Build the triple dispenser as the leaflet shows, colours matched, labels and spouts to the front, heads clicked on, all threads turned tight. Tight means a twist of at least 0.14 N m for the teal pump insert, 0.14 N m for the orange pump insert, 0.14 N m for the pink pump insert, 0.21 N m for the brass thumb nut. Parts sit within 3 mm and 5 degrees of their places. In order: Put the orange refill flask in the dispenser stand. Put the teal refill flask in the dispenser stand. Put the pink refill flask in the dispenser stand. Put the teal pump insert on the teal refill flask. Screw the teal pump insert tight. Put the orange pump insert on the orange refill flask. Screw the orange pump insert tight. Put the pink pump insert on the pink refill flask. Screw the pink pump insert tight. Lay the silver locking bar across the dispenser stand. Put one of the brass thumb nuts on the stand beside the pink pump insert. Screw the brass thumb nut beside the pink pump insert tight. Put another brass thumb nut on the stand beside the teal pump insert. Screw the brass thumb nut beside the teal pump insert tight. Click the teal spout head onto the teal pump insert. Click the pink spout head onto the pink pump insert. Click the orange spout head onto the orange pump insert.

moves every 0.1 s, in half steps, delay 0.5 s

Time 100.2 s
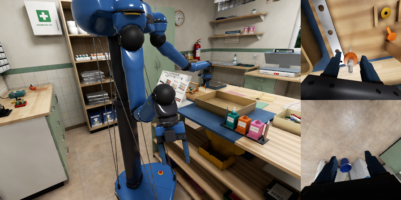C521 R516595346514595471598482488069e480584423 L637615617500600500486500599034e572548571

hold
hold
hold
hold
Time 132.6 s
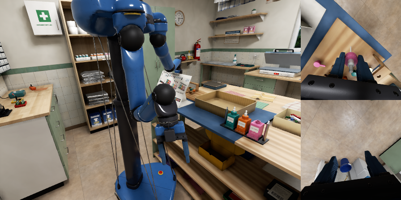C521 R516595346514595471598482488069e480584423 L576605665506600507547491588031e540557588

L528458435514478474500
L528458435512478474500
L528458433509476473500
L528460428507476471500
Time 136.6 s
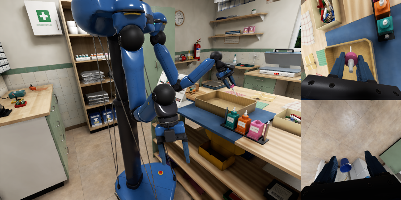C521 R516595346514595471598482488069e480584423 L636577486547588491412545483031e550575515

L515506434499476527500
L515506434501476527500
L514506434501476527500
L511504441502480522500
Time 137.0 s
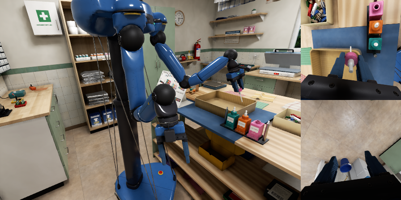C521 R516595346514595471598482488069e480584423 L639579471529596494410525465031e562566505

L511504456502484516500
L505502474501490510500
L502498491
L500498500
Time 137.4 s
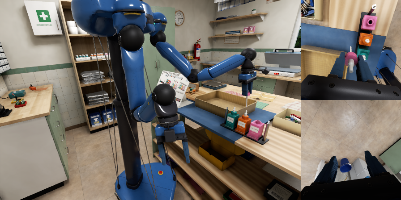C521 R516595346514595471598482488069e480584423 L643581456508600499415507448031e573551494

hold
L500500500500500500500
B502498496
B509494487
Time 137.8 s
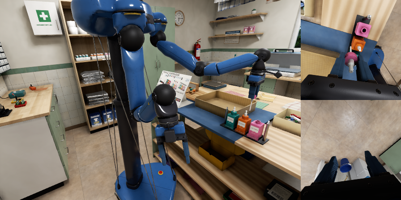C521 R516595346514595471598482488069e480584423 L644581449500600501419500441031e578543490

B516489478
L502502493 B518486475
B514488480
B507494490
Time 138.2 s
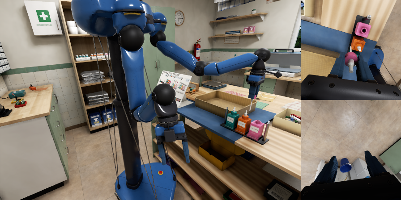C521 R515595346513595471598482487069e480584423 L644581449500600500419500442031e578543489

hold
hold
hold
hold
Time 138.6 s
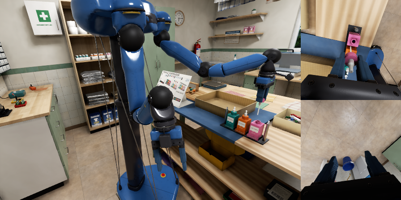C521 R511596336511595470597482481069e480584416 L646582430500600501415500447031e583543475

hold
hold
hold
hold
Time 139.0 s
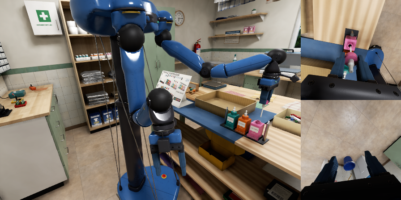C521 R510594337512595470596482481069e480584416 L645581430500600500415500447031e583543474

hold
L495514514
L494530518498500499500
L496526509
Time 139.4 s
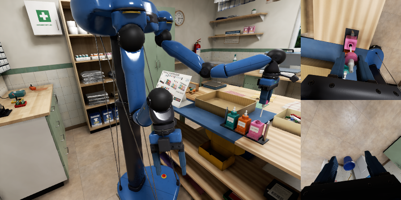C521 R511596335511595470596482480069e480584415 L646582428500600501415500447031e583543474

L500508500
hold
hold
hold
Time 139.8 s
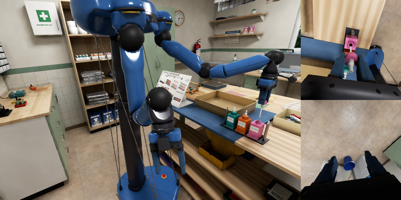C521 R510595336511595470596482481069e480584416 L645584432500600500415500447031e582546476

hold
hold
hold
hold
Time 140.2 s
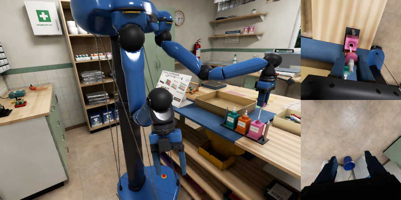C521 R511595336511595470596482480069e480584416 L645586431500600500415500447031e581546476

L501518496
L502538493
L501548496
L499552498
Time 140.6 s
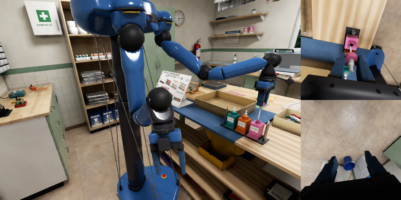C521 R511595336511595470596482481069e480584416 L645586432500600499415500447031e581546476

L500552500
L500548500
L500540500
L500532500
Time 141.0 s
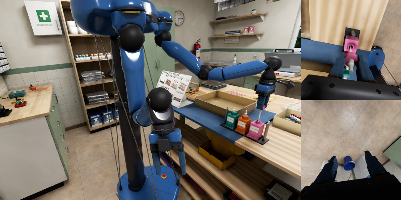C521 R510595336511595470596482480069e480584416 L645593431500600500415500447031e581547476

L500528500
L500526500
L500522500
L500518500
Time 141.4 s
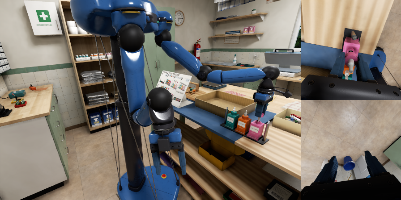C521 R511595336511595470596482480069e480584416 L645603430500600500415500447031e580548477

L498512501
L500506500
hold
hold
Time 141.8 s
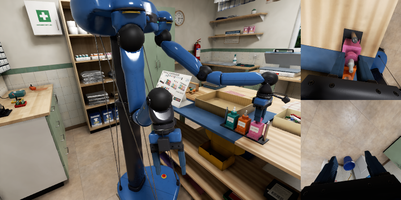C521 R510595336511595470596482480069e480584416 L646609430500600499415500447031e580548477

hold
hold
L500502500500508500500
L500502500500544500500
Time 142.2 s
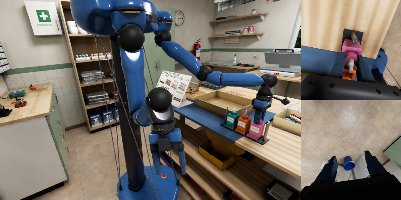C521 R510595336511595470596482480069e480584416 L646611430500600500415500447031e580548477

L500502500500584500500
L500502500499604498500
L500502500499606498500
L500502500500608500500
L500504500500608500500
L499504498500606500500
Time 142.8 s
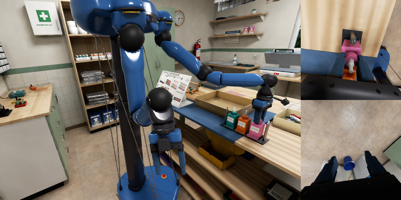C521 R510595336511595470596482480069e480584416 L646611430500600500405500469031e581548477

L498502499500606500500
L498502501499606498500
L500504500498606501500
L500504500500606500500
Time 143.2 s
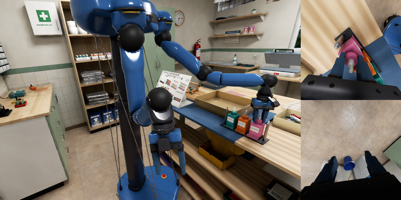C521 R510595336511595470596482480069e480584416 L646611430500600500412500547031e581548477

L498504499500606500500
L498504499500606500500
L498504501500606500500
L498502501500606500500
